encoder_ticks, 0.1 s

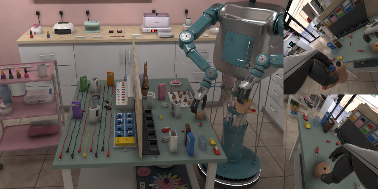R joints 68 6 -116 85 24 -67 107, 432 16 58, 0 0 -100, 100 5 0, 55, tips 15 12 124, 21 82 125, 4 82 125. L joints 66 69 -93 136 24 -68 82, 377 253 203, 0 0 -100, -100 0 0, 25, tips 15 -25 124, 21 -64 125, 4 -65 125. Torso joints 415. Base. Camera 1626 1001 921, -55 -70 -45, -79 61 0
2820,2113,732,3012,2316,1284,3261,55,15,12,124,21,82,125,4,82,125,2795,2836,985,3597,2320,1273,2979,25,15,-25,124,21,-64,125,4,-65,125,415,0,0,2048

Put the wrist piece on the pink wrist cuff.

2792,2103,724,2974,2286,1306,3267,56,15,12,124,21,82,125,4,82,125,2796,2836,986,3598,2321,1271,2979,10,17,-45,118,21,-51,120,5,-57,121,415,0,0,2048
